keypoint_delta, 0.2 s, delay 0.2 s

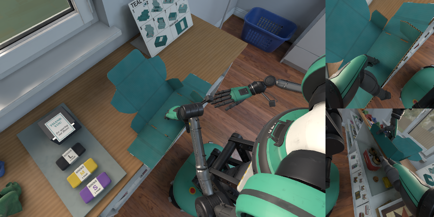R 373 786 427, -24 97 -4, -95 -24 -18, 29, tips 56 104 74, 27 143 97, 4 154 102, -17 144 97, -40 123 85. L 105 730 303, 18 95 -24, 54 -30 -78, 96, tips 16 10 123, 21 -104 125, 4 -107 125, -13 -107 122, -28 -105 102. Base. Camera 1545, 3 89 46, 100 -3 0

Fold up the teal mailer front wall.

R498501502497498498505501500t499500500i500500500m500500500r500501499l500499501 L498511499509489492509502487t499499500i500499500m498485498r500500500 B500500500
